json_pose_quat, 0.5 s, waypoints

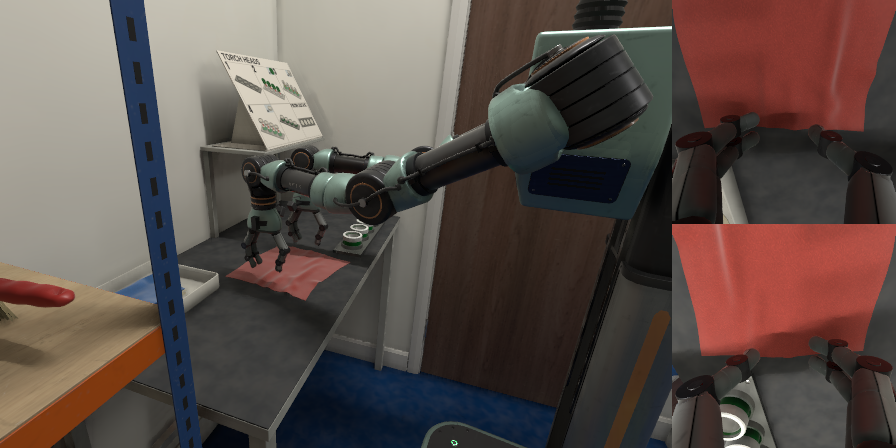R 645 -98 808, -2 0 -100, 100 -1 -2, 52, tips 0 -35 146, 12 34 146, -12 34 147. L 646 96 808, -2 0 -100, -100 1 2, 52, tips 0 35 146, 12 -34 146, -12 -34 147. Base. Camera 130 757 1216, 42 -84 -34, -89 -45 3
{"right": {"position": [0.645, -0.098, 0.808], "rotation": [0.006, -0.709, -0.705, 0.008], "gripper": 0.052, "thumb": [0.000, -0.035, 0.146], "index": [0.012, 0.034, 0.146], "middle": [-0.012, 0.034, 0.147]}, "left": {"position": [0.646, 0.096, 0.808], "rotation": [0.007, 0.705, -0.709, -0.005], "gripper": 0.052, "thumb": [0.000, 0.035, 0.146], "index": [0.012, -0.034, 0.146], "middle": [-0.012, -0.034, 0.147]}, "base": [0.000, 0.000, 0.000]}

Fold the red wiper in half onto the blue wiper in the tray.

{"right": {"position": [0.644, -0.099, 0.809], "rotation": [0.005, -0.709, -0.705, 0.006], "middle": [-0.012, 0.035, 0.147]}, "left": {"position": [0.645, 0.095, 0.809], "rotation": [0.006, 0.705, -0.709, -0.005]}, "base": [-0.001, -0.001, 0.001]}
